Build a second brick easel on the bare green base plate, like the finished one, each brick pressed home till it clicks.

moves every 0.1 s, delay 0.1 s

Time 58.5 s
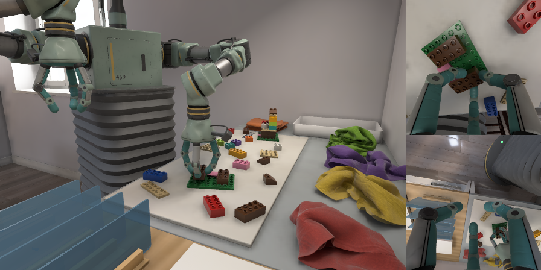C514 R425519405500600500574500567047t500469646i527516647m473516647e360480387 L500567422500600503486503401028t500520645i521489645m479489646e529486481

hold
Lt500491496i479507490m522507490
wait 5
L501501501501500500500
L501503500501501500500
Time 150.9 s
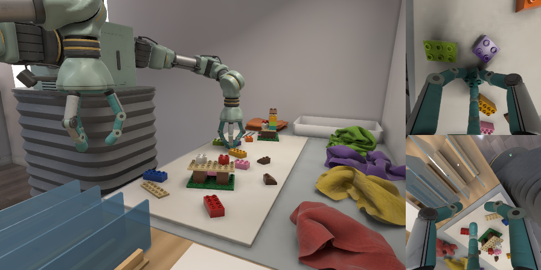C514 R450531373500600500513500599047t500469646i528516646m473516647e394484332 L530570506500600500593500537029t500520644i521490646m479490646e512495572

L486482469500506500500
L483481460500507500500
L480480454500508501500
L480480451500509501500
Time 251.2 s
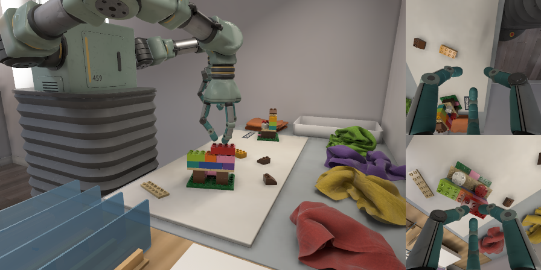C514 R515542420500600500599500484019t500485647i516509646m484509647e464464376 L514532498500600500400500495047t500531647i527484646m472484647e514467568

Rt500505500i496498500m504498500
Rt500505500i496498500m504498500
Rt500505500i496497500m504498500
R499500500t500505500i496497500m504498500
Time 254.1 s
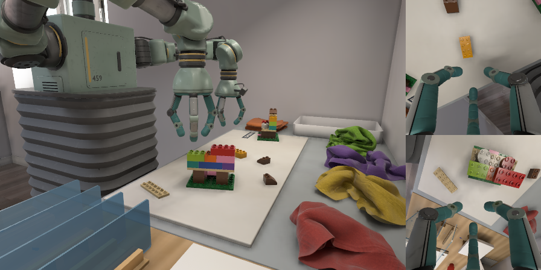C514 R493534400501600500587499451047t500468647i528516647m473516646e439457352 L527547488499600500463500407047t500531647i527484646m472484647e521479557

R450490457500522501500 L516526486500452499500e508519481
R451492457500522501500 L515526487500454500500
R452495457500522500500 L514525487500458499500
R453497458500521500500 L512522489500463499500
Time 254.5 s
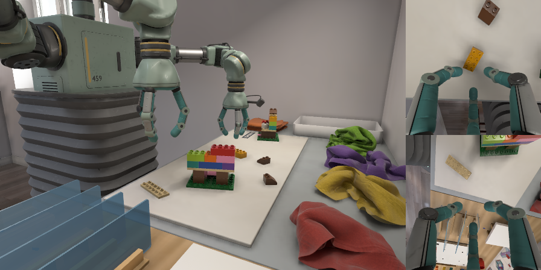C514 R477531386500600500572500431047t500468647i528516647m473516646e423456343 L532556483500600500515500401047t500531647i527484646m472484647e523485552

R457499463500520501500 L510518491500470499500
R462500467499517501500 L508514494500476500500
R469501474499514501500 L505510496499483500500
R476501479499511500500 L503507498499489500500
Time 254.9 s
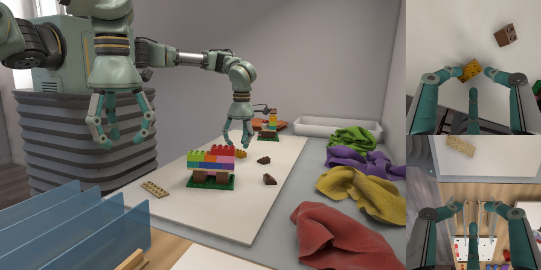C514 R460531371500600500551500414047t500468647i528516647m473516646e398460335 L536564480499600501555501417047t500531647i527484646m472484647e525492548

R483501486500508500500
R489500492500505500500 L501500500
R494499496
hold
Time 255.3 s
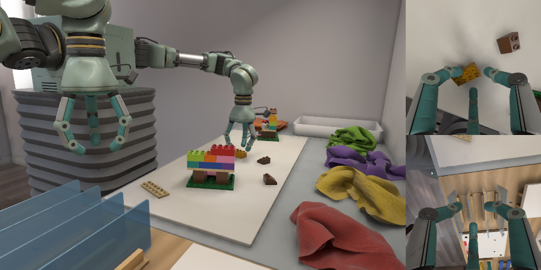C514 R454531366500600500542500409047t500468647i528516647m473516646e391462334 L537565479500600500561500421047t500531647i527484646m472484647e525493547

hold
L499499501
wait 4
R500499502 L499499502
hold
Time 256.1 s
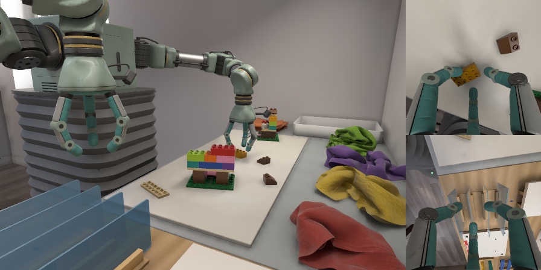C514 R454531365500600500542500409047t500468647i528516647m473516646e391462334 L537565479500600500561500421047t500531647i527484646m472484647e525493547

hold
hold
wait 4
L500502501
L500505501
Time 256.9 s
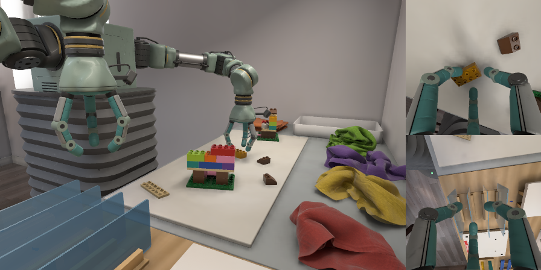C514 R454531366500600500542500409047t500468647i528516647m473516646e392462334 L537565479500600500561500421047t500531647i527484646m472484647e524493548

L499509501501500499500
L499511501
L499511500
L499509501
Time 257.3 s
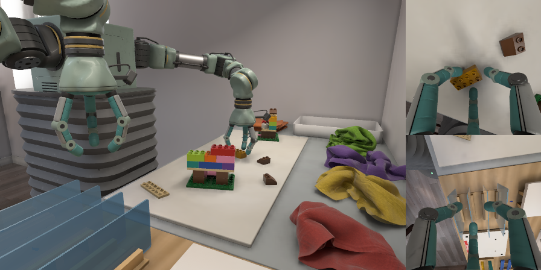C514 R454531366500600500542500409047t500468647i528516647m473516646e392462334 L537569480500600501561500421047t500531647i527484646m472484647e525494547

hold
L499501501
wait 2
Lt500494500i493504500m508504500
Li491505500m509505500
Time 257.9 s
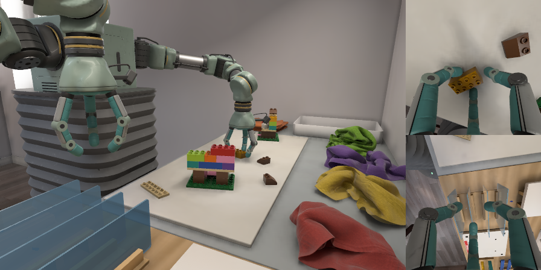C514 R454531366500600500542500409047t500468647i528516647m473516646e392462334 L537571480500600501561500421047t500531647i527484646m472484647e524496547

Lt500494500i496502500m505503500
hold
Lt500496498i494503497m506503497
Lt500491496i487507494m514508494
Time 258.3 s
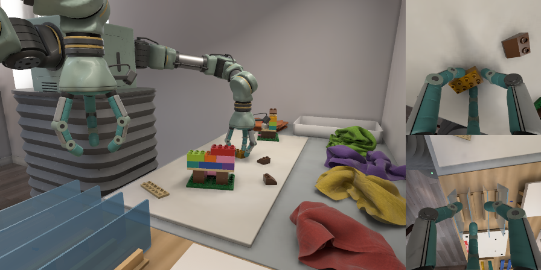C514 R454531366500600500542500409047t500468647i528516647m473516646e392462334 L537571480500600501561500421035t500524647i523487647m477487647e524496547

Lt500486493i480511490m520511489
Lt500487494i480510490m521510489
L499496500
L498492498500502500500
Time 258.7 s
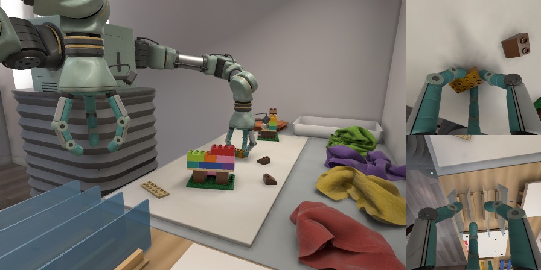C514 R454531366500600500542500409047t500468647i528516647m473516646e392462334 L537571480500600501561500421029t500521645i521489646m479490646e524496547

L494486494499508500500
L489482487499516500500i480509490
L484479480500525500500
L480477474500532500500
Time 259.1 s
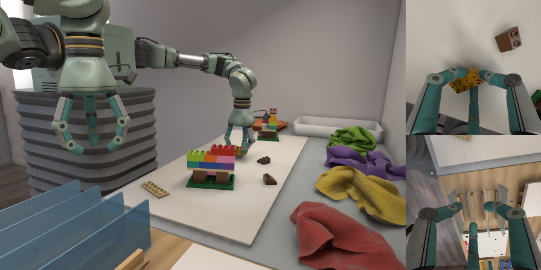C514 R454531366500600500542500409047t500468647i528516647m473516646e392462334 L535566476500600500550500414029t500521645i521489646m480490646e526492544

L476475470500537500500
L475475468500540499500
L474476467500541499500
L474477467500542500500
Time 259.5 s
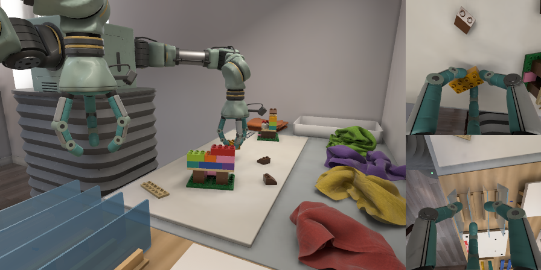C514 R454531366500600500542500409047t500468647i528516647m473516646e392462334 L527558465501600500506500400029t500521645i521489645m480490646e528486533

L474478467500542500500
L474480467501542500500
L474481467501542499500
L474482466500542499500
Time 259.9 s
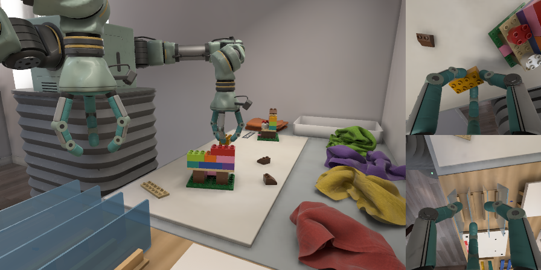C514 R454531366500600500542500409047t500468647i528516647m473516646e392462334 L518551453502600500455501411029t500521645i521489645m480490646e529478519

L473483466500542500500
L473485466500542500500
L474486467500542500500i479508490m520508490
L474488467500542500500
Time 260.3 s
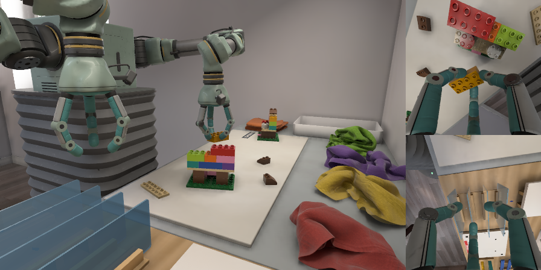C514 R454531365500600500542500409047t500468647i528516647m473516646e392462334 L510546442502600500420502441029t500521645i521489645m480490646e528473508

L476489469500540500500
L478490472501536499500
L481492477500530499500
L485495482500525499500
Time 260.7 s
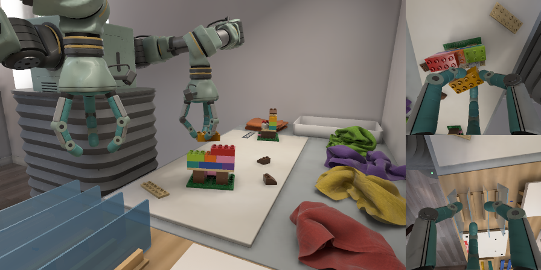C514 R454531365500600500542500409047t500468647i528516647m473516646e392462334 L500542429503600500400503492029t500520645i521489646m479489646e523467492

L488499487500518500500
L492501492500512500500
L496501496500507500500
L498500499
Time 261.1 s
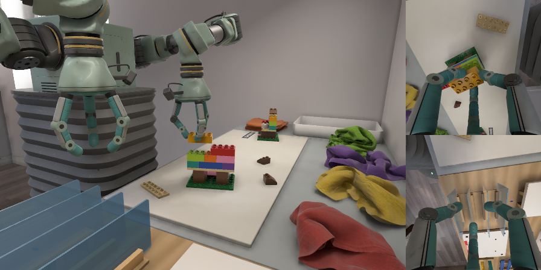C514 R454531365500600500542500409047t500468647i528516647m473516646e392462334 L496542424503600499401503514029t500520645i521489646m479489646e522466487

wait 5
L500499502
hold
hold
hold
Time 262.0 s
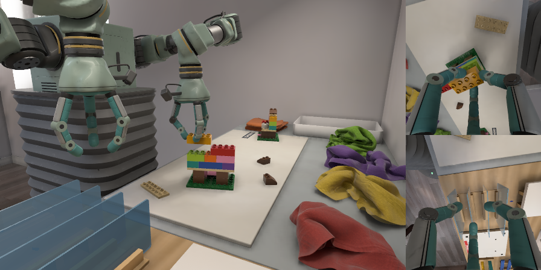C514 R454531365500600500542500409047t500468647i528516647m473516646e392462334 L496542423503600499401503516029t500520645i521489646m479489646e522466487

Lt500489496i478508490m521507490
hold
hold
L499500502500501500500
L499502503499502499500
